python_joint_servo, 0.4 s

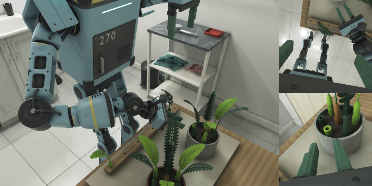R joints 50 44 -64 110 32 -33 26, 508 -91 125, 63 60 -50, 69 -72 1, 27. L joints 115 1 -68 72 98 -115 75, 431 -28 455, 0 0 -100, 0 -100 0, 110. Torso joints 508. Base. Camera 770 -639 730, -51 60 -62, 76 65 0
right.servo_j([0.878, 0.761, -1.110, 1.916, 0.561, -0.584, 0.448])
right.gripper.move(0.027)
left.servo_j([2.007, 0.022, -1.191, 1.249, 1.719, -2.010, 1.312])
left.gripper.move(0.110)
torso.move(0.508)
base.move(0.000, 0.000, 0.000)

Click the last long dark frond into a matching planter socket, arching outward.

right.servo_j([1.168, 0.819, -1.462, 1.829, 1.139, -0.335, -0.033])
